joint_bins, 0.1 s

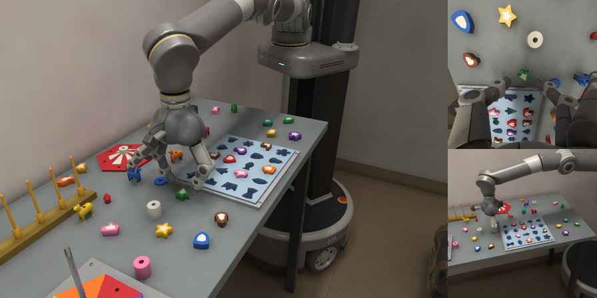R joints -39 72 -16 31 -12 93 61, 693 442 851, 0 0 -100, 53 -85 0, 44, tips 0 -35 176, 30 124 157, 0 33 179, -30 124 157. Torso joints 705. Base. Camera 910 1042 1278, -41 -77 -49, -88 48 -2

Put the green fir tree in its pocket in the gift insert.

128 129 129 129 129 125 127 54 128 128 128 128 128 128 128 128 128 128 128 128 128 128 128 128
